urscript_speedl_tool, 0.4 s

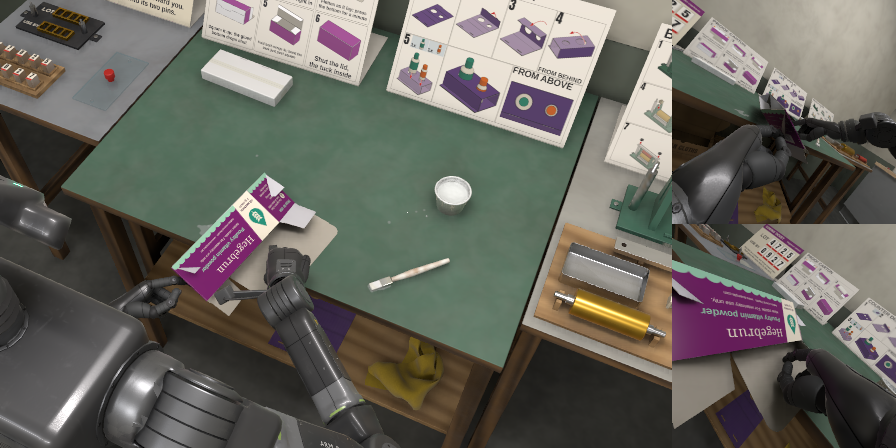R -94 1182 726, -6 98 21, 1 -21 98, 0, tips 32 78 95, 29 110 122, 5 40 64, -10 38 59, -22 37 54. L -265 1171 648, 94 21 -26, -31 24 -92, 0, tips 33 -78 94, 27 -108 122, 5 -40 64, -10 -38 58, -22 -37 55. Base. Camera 1976, 1 81 59, 100 -1 0

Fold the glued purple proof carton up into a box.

speedl(in_tool([0.001, 0.001, 0.000, 0.00, 0.00, 0.00]), a=5) # right
rq_move(255) # right
set_thumb([0.000, 0.000, 0.000]) # right
set_index([0.000, 0.000, 0.000]) # right
set_middle([0.000, 0.000, 0.000]) # right
set_ring([0.000, 0.000, 0.000]) # right
set_little([0.000, 0.000, 0.000]) # right
speedl(in_tool([0.065, -0.048, 0.001, -0.01, -0.26, -0.32]), a=5) # left
rq_move(255) # left
set_thumb([0.000, 0.000, 0.000]) # left
set_index([0.003, -0.001, -0.002]) # left
set_middle([0.000, 0.000, 0.000]) # left
set_ring([0.000, 0.000, 0.000]) # left
set_little([0.000, 0.000, 0.000]) # left
set_base([0.000, 0.000, 0.000])
